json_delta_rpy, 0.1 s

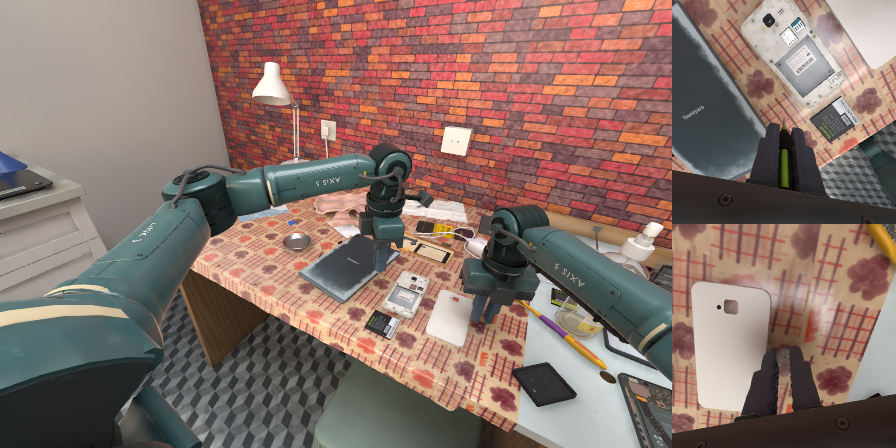R 577 34 25, 3 1 -100, 41 -91 1, 13. L 526 237 97, 0 -1 -100, -77 -64 0, 11. Base. Head 35 30. Camera 103 52 455, 71 49 -51, 57 -82 0

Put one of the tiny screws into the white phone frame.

{"right": {"position": {"x": 3.3, "y": 0.3, "z": -1.4}, "grip": 0.07}, "left": {"grip": 0.00}}
